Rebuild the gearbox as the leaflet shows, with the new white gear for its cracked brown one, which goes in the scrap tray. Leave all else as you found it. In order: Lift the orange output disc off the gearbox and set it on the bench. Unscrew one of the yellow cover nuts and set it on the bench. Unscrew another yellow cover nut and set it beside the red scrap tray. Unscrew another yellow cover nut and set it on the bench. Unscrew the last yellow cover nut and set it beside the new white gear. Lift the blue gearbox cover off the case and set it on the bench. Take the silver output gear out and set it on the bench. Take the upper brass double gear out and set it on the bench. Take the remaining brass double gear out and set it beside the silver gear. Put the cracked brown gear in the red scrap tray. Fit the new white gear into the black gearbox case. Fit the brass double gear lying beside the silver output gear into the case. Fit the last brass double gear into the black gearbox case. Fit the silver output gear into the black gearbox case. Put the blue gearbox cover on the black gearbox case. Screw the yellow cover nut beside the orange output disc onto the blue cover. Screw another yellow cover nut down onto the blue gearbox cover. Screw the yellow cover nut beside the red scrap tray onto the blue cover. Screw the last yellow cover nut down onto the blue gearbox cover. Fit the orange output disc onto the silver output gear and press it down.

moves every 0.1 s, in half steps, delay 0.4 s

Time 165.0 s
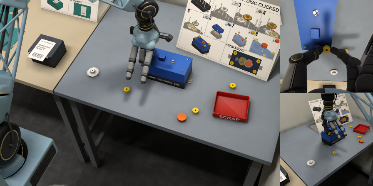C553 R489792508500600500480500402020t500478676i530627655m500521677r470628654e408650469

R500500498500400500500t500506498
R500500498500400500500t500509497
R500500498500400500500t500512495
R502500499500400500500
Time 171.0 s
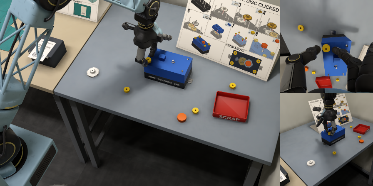C553 R489790508500600500565500576033t500471676i530623659m500527678r470625657e431644444

R500502500500598500500
R500506498500598498500
R498508500500598498500
R498508501500598500500
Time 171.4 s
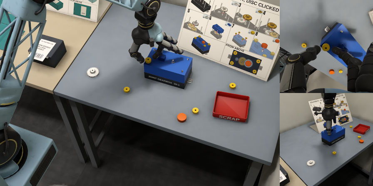C553 R489790508500600500599500512033t500471676i530623659m500527678r470625657e425644450

R500508498500598500500
R500506498500598500500
R498502500500598500500
R498500500498598500500
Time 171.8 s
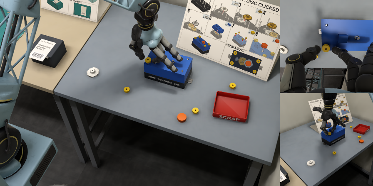C553 R489791508500600500582500442033t500471676i530623659m500527678r470625657e419645457

R498500500498598500500
R500500502500598500500
R500500500500598500500
R500500500500598500500
